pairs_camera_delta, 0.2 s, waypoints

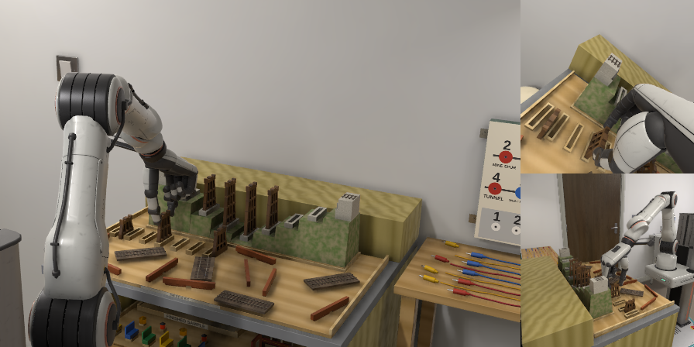R -240 98 1802, -4 95 30, 44 -25 86, 22, tips 21 36 177, 22 97 178, 9 62 103, -14 57 92, -30 56 83. Base. Camera 1597, 3 -95 -30

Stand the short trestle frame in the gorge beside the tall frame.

position x=+0 y=+0 z=+0 grip=-16 thumb thumb_x=+2 thumb_y=+19 thumb_z=-5 index index_x=+2 index_y=-18 index_z=-5 middle middle_x=+0 middle_y=+0 middle_z=-5 ring ring_x=+0 ring_y=+0 ring_z=-4 little little_x=+1 little_y=+1 little_z=-4 | base forward=+0 left=+0 turn_left=+0.0
